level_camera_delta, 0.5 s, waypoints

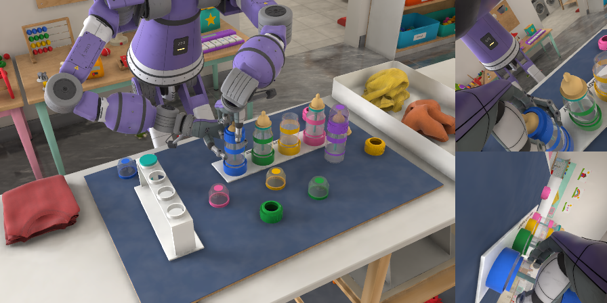R -13 768 1066, 59 28 -76, 79 0 62, 50, tips 15 14 125, 24 79 125, 7 79 125, -10 43 56. L -10 697 1058, 0 100 0, 31 0 -95, 49, tips 16 -15 124, 25 -79 126, 6 -79 126, -10 -43 56. Base. Camera 841, -2 58 81, 100 4 0

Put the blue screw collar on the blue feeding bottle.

R501500500500500500485t504544485i498478495m499478493r500500501 L500498500500498500504t500502500i499498500m500498500r500500500 B500500500
